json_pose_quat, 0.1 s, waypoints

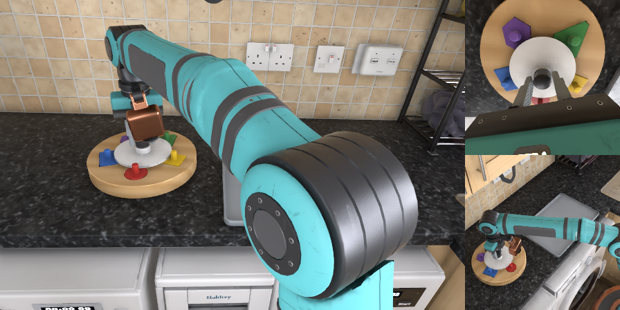R 726 364 81, 0 0 -100, 27 -96 0, 38. Camera 49 201 476, 83 -8 -55, -7 -100 5
{"arm": {"position": [0.726, 0.364, 0.081], "rotation": [0.001, -0.991, -0.134, 0.001], "gripper": 0.038}}

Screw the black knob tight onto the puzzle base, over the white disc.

{"arm": {"position": [0.725, 0.364, 0.080], "rotation": [0.001, -0.992, -0.128, 0.000], "gripper": 0.028}}
